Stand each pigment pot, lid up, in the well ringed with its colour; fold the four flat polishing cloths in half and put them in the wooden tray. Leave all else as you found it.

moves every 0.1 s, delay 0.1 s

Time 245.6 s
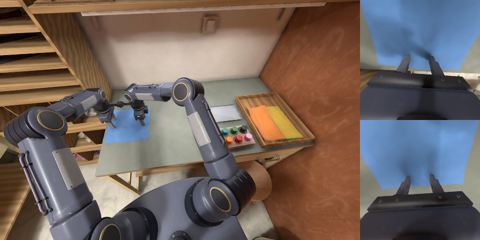C553 R444668373500600500489500599050e507579338 L399668368500600500511500401050e407574298

R500503499 L500502499
R501502499 L501501499
hold
hold
R501501499500500500496 L501501499500500500496
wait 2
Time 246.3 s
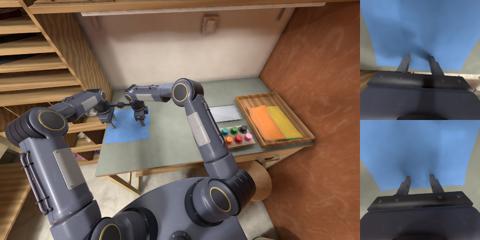C553 R444668373500600500489500599050e507579338 L399668368500600500511500401050e406574298

hold
hold
hold
R501501500500500500495 L501501499500500500495
hold
hold
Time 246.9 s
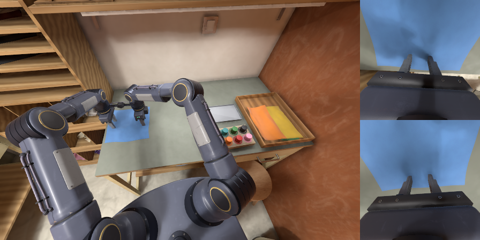C553 R444668373500600500489500599042e507579338 L399668368500600500511500401042e406574298

hold
R501501500500500500495 L501501499500500500495
hold
R501501499
hold
R501501499500500500496 L501501499500500500495
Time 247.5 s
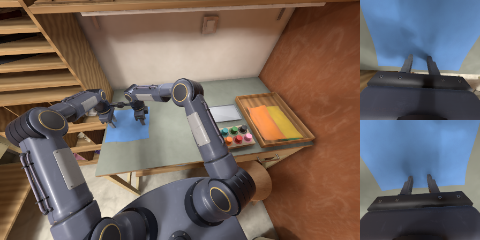C553 R444668373500600500489500599037e507579338 L399668368500600500511500401037e406574298

hold
hold
hold
R501501499500500500495 L501501499500500500496
hold
hold
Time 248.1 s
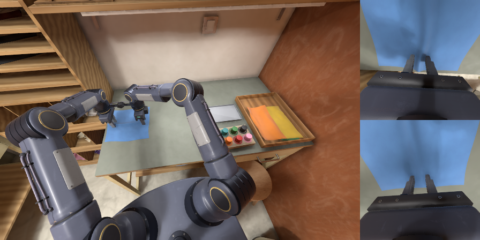C553 R444668373500600500489500599028e507579338 L399668368500600500511500401029e406574298

hold
R501501499500500500495 L501501499500500500494
hold
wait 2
R501501499500500500495 L501501499500500500496
hold
